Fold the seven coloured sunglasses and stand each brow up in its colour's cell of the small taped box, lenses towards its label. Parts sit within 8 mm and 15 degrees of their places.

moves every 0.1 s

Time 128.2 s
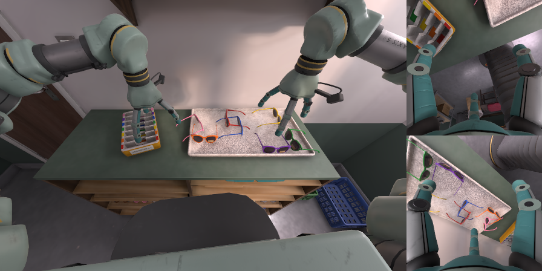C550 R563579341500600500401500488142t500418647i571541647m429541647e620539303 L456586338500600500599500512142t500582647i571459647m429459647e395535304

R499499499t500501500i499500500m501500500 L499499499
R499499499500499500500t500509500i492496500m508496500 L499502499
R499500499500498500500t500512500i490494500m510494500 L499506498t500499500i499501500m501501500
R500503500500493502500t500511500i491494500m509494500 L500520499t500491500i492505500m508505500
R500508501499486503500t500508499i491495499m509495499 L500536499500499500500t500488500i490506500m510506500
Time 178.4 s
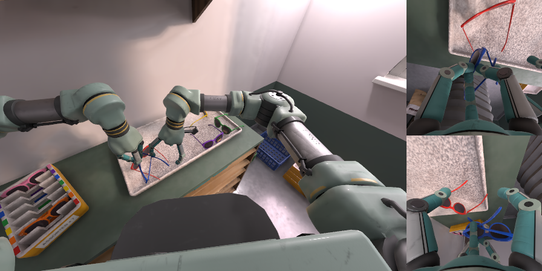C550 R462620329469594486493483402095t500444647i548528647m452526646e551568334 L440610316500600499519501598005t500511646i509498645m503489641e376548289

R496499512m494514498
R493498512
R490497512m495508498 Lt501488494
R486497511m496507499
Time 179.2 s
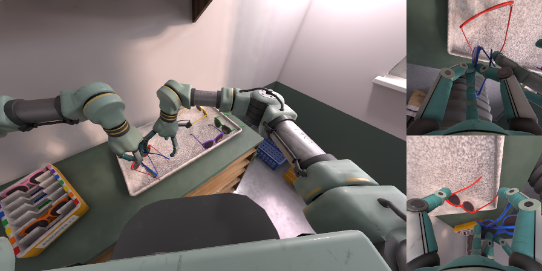C550 R455620338469594485493482402101t500444647i548528647m448538645e542566333 L440610317500600500518500598003t500511646i508498645m501491642e376548289

R487490513m503490501 Lt501487493
R492485511 Lt501487493
R498480507 Lt501487493
R502482504m501499500
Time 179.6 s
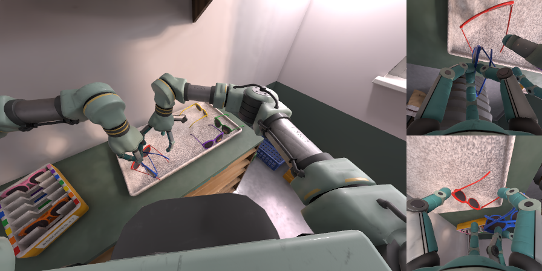C550 R451617342469594485493482402096t500444647i548528647m451529646e538563333 L440610317500600500518500598003t500511646i508498645m501491642e376548289

R503487501
hold
hold
hold
hold
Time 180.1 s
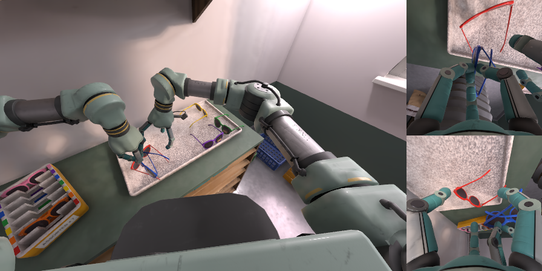C550 R451613343469594485493483402096t500444647i548528647m451529646e538561333 L440610317500600500518500598003t500511646i508498645m501491642e376548289

R503499498
R507498498
R518498498
R531497497 L502499501
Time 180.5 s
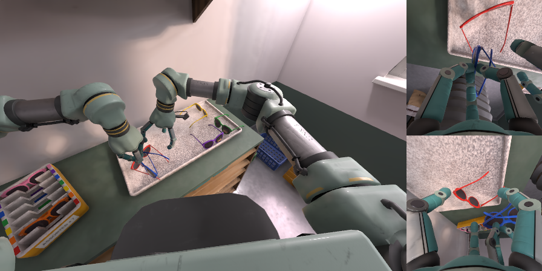C550 R454613343469594486493483402096t500444647i548528647m451529646e540561333 L440610317500600500518500598003t500511646i508498645m501491642e376548289

R548496497 L502499505
R562495496 L503499512
R572494496500501500500 L504498525
R577494496 L505498538499500501500t501487493i481507488
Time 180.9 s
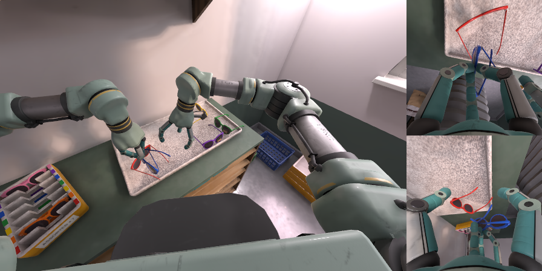C550 R474612342469594486493483402096t500444647i548528647m451529646e558561334 L440610322500600500518500598003t500511646i508498645m501491642e377548290

R579493496 L505498551t501487493
R579494495 L505499559t501487493
R577494495 L506499563t501487493
R573494495500500500500 L506499565500499500500t501487493
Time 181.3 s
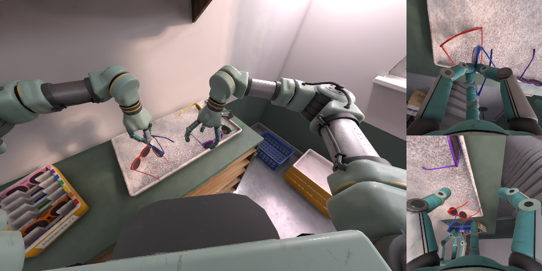C550 R499610341468594486492483402096t500444647i548528647m451528646e582560330 L441610341499600498518502598003t500511646i508498645m501491642e385547298

R563494496500501500500 L506498564t501487493
R551495496 L505499561500499501500t501487493
R533497497 L505504552500500501500t501488493
R519498498 L503511541t501488493
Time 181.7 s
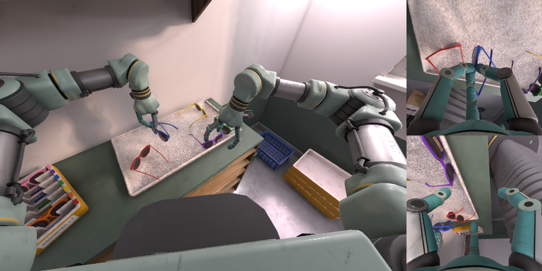C550 R515609341468594487491483402096t500444647i548528647m451528646e598559323 L443611361499600497518503598003t500511646i508498645m501491642e397546307

L502524527t501487493
R502498498 L500535515t501487493
L500545505
L499549501
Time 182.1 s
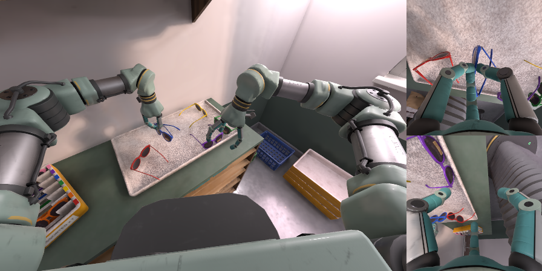C550 R516609341468594487492483402096t500444647i548528647m451528646e600558321 L443621367499600497518503598003t500511646i508499645m501492642e403552311

L500545499t501487493
L500538498t501487493
L500525498t501487493
L500515498t501490495i485505491m505509495
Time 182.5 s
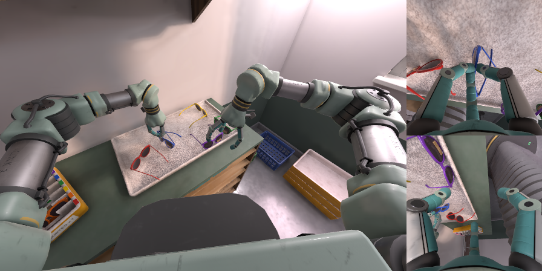C550 R516609341468594487491483402096t500444647i548528647m451528646e600558322 L443635367499600497518503598003t500511646i508499645m501492642e404561311

Lt500497499i495502498m502503499
L500501498500501500500t500501500i501500500m499500500
L499499498500504500500t500502500i502499500m498499500
L499500499500509500500t500503499i503498499m497499500
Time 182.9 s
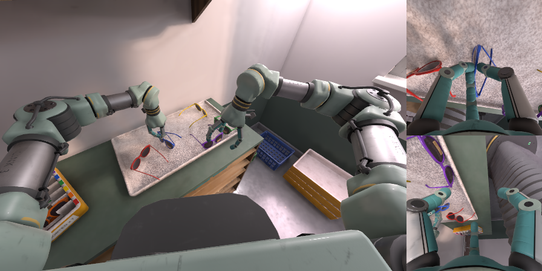C550 R516609341468594487491483402096t500444647i548528647m451528646e600558322 L443636367498600497520503598007t500514647i510498646m500490642e404562312

L499499499501517499500t500503499i503497499m496499500
L498499500501524499500t500510500i509493501m488496503
L498498499501530499500i508492501m485498503
L498499499501533499500t500505500m486499503
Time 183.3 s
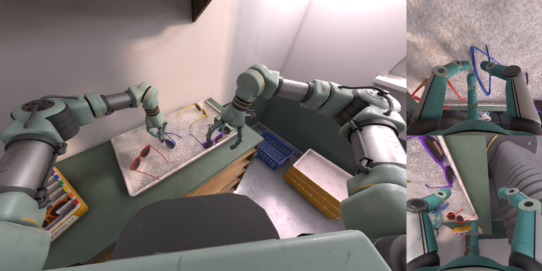C550 R516609341468594487491483402096t500444647i548528647m451528646e600558322 L442636367499600499545502589024t500523646i518491646m488488645e404561311

L498499499501532499500t500501500m491501502
R500499499 L499498499501527499500
L499498499501519499500m497500501
hold
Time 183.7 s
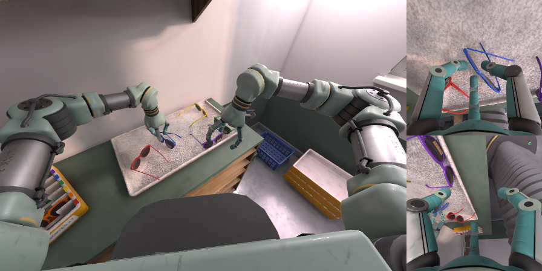C550 R516609341468594487491483402096t500444647i548528647m451528646e600558322 L442636367500600500568500573029t500523646i519489646m482489646e403560311

L499499499500505500500
hold
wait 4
R499498498
R498498498
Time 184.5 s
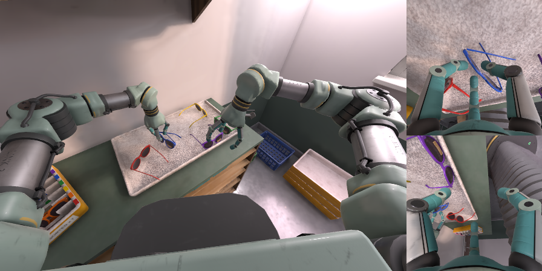C550 R516609341468594487491483402096t500444647i548528647m451528646e600558322 L442636367499600500571501570029t500523646i519489646m481488646e403560311

hold
hold
hold
R500499499 L500498499500497500500t500496500i497501500m503502500
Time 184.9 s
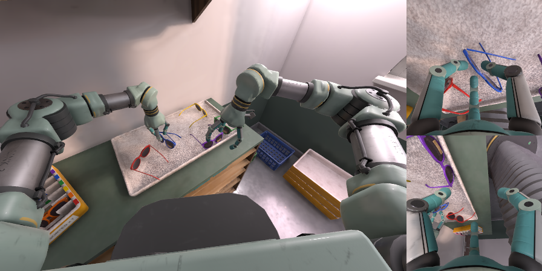C550 R516609341468594487491483402096t500444647i548528647m451528646e600558322 L442636367499600500571501570029t500523646i519489646m481488646e403560311

L500498499500495500500t500498499i497501499m503502499
L500498499501493500500t500493497i491505496m509506496
L500499499501493500500t500499500i499500500m501501500
L500499499t500494498i494504497m506504497
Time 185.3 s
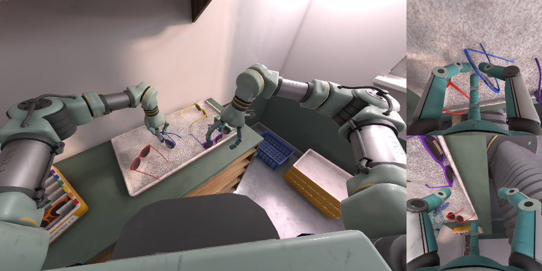C550 R516609341468594487491483402096t500444647i548528647m451528646e600558322 L442636368500600500566500575018t500518645i514492645m486492645e403560311

L500499499500497500500t500501502i503498502m497499502
Lt500499500i498501500m503502500
L500498499t500495498i493504497m508504497
Lt500497501i499501502m502501502
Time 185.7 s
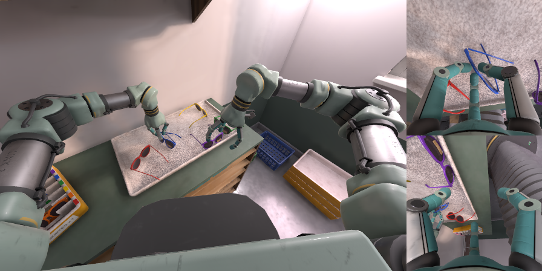C550 R516609341468594487491483402096t500444647i548528647m451528646e600558322 L442636368500600500565500576010t500515644i511494644m490494644e403560311

Li500500502m501500502
Lt500500502i501499503m499500503
Lt500497501i498501501m503502501
Lt500495500i496502500m504503500
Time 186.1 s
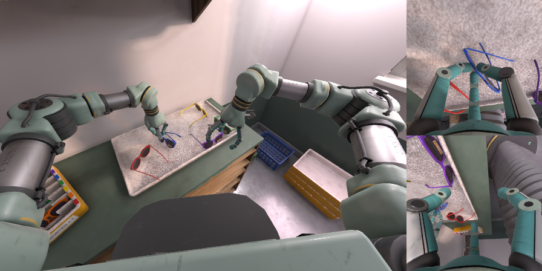C550 R516609341468594487491483402096t500444647i548528647m451528646e600558322 L442636368500600500565500576009t500513647i511493647m490494647e403560311

Lt500495500i496502500m505503500
Lt500500499i496503500m500500499
Lt500501499i495503500
Li495504499
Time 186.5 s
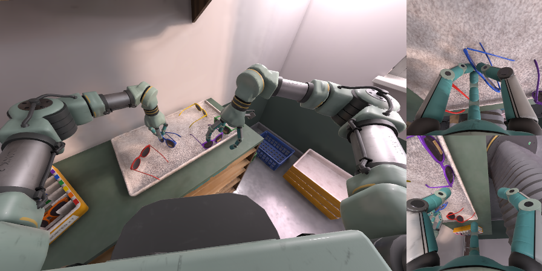C550 R516609341468594487491483402096t500444647i548528647m451528646e600558322 L442636368500600500565500576007t500514647i508494647m491494647e403560311

Lt500495498i496503497m505503498
Lt500489496i490507493m512507494
Lt500484493i484510488m518511489
Lt500484491i482511486m518512487
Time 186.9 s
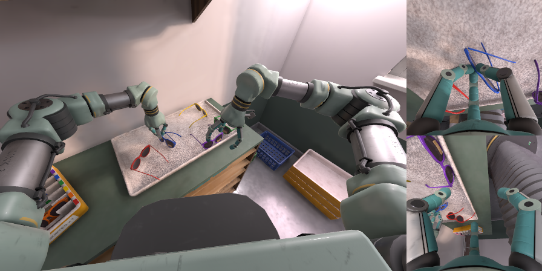C550 R516609341468594487491483402096t500444647i548528647m451528646e600558322 L442636368499600500565500576002t500511647i506495646m494495646e403560311

hold
Lt500485492i483511487
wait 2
L500494498
L500487498
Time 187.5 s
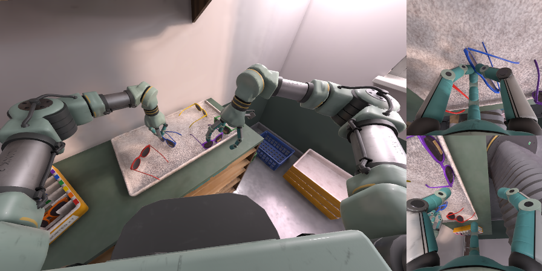C550 R516609341468594487491483402096t500444647i548528647m451528646e600558322 L442636368499600500565500576001t500511646i505495646m494495646e403560311

L500470499
R499499498 L500454498
R497499498 L499441494500499499500
R493500497 L499439486500496500500
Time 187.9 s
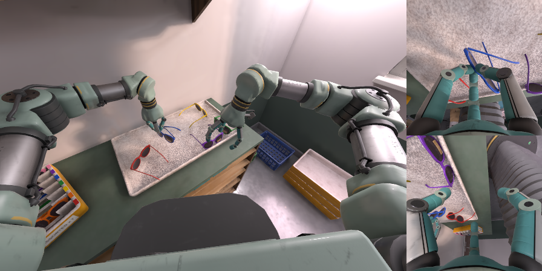C550 R516609341468594487491483402096t500444647i548528647m451528646e599558322 L442624367500600500565500576001t500511646i505495646m494495646e402552310

R484501496 L497450470500492500500
R475503495 L497466454500487500500e472484481
R464505494 L495482434499481500500e460498473
R455507492 L494492421499477500500e457505469
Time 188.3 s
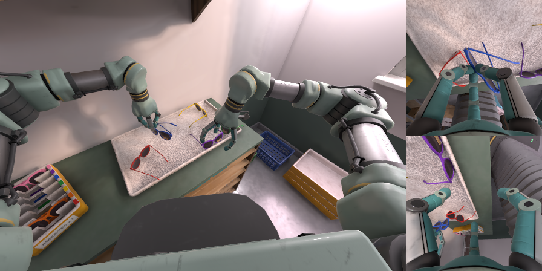C550 R509610340468594487492483402096t500444647i548528647m451528646e594559325 L441611355500600501555500584001t500511646i505495646m494495646e392545304

R451507491 L493497412499475500500e457506466
R452508491 L493499412499475500500e462508467
R459506492 L495499423499478500500
R467505494 L496499438499482500500
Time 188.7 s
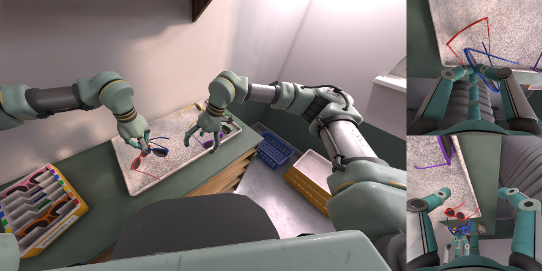C550 R494613337469594486492483402096t500444647i548528647m451528646e581562330 L440610328500600500529500596001t500511646i505495646m494495646e380547293

R479503496 L499499459499488500500
R489502497 L500500476499493500500
R496500498 L501499489
hold
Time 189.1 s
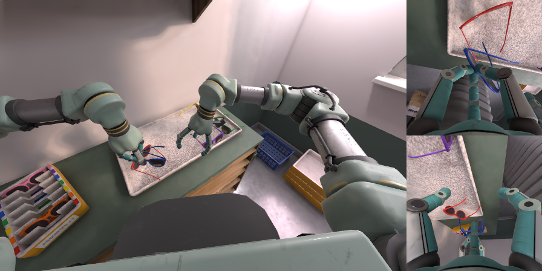C550 R488614336469594487491483402096t500444647i548528647m451528646e576563332 L440610317500600500519500598001t500511646i505495646m494495646e376549289

hold
hold
hold
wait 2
R502499499 L502499500
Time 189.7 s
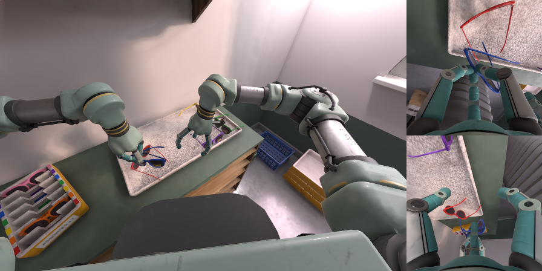C550 R488614336468594487491483402096t500444647i548528647m451528646e576563332 L439610317500600499519501598001t500511646i505495646m494495646e376549289

hold
hold
hold
hold
R492500498
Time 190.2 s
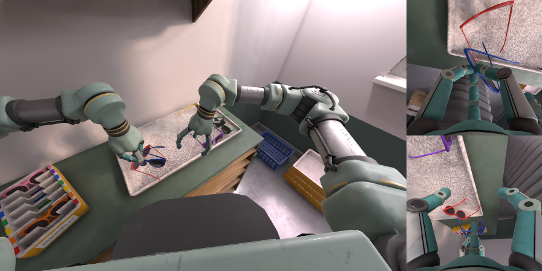C550 R488614336468594487491483402096t500444647i548528647m451528646e576563332 L440610317500600499519501598001t500511646i505495646m494495646e376549289

R482503497500499500500
R469507496500498500500
R461511494500498500500
R457511490500498500500
